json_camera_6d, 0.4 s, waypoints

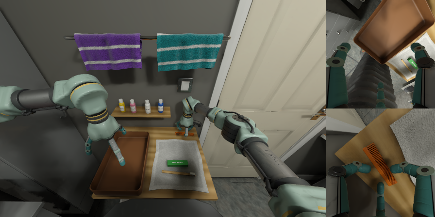R 152 166 771, 0 81 58, -90 25 -36, 48, tips 0 -32 132, 27 16 132, -28 16 132. L -198 152 424, 0 82 58, 28 -55 79, 142, tips 0 82 147, 71 -41 147, -71 -41 147. Base. Head 0 35. Camera 598, 0 -82 -58
{"right": {"position": [0.152, 0.166, 0.771], "rotation": [0.436, 0.524, -0.732, -0.900, 0.251, -0.356], "gripper": 0.048, "thumb": [0.000, -0.032, 0.132], "index": [0.027, 0.016, 0.132], "middle": [-0.028, 0.016, 0.132]}, "left": {"position": [-0.198, 0.152, 0.424], "rotation": [-0.961, -0.155, 0.228, 0.275, -0.554, 0.786], "gripper": 0.142, "thumb": [0.000, 0.082, 0.147], "index": [0.071, -0.041, 0.147], "middle": [-0.071, -0.041, 0.147]}, "base": [0.000, 0.000, 0.000], "head": [0.000, 0.610]}

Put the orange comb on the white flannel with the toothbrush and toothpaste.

{"right": {"position": [0.153, 0.182, 0.785], "rotation": [0.435, 0.525, -0.732, -0.900, 0.252, -0.355], "gripper": 0.048, "thumb": [0.000, -0.032, 0.133], "index": [0.027, 0.016, 0.132], "middle": [-0.028, 0.016, 0.132]}, "left": {"position": [-0.198, 0.152, 0.424], "rotation": [-0.961, -0.154, 0.228, 0.275, -0.553, 0.786], "gripper": 0.142, "thumb": [0.000, 0.082, 0.147], "index": [0.071, -0.041, 0.147], "middle": [-0.071, -0.041, 0.147]}, "base": [0.000, 0.000, 0.000], "head": [-0.002, 0.610]}
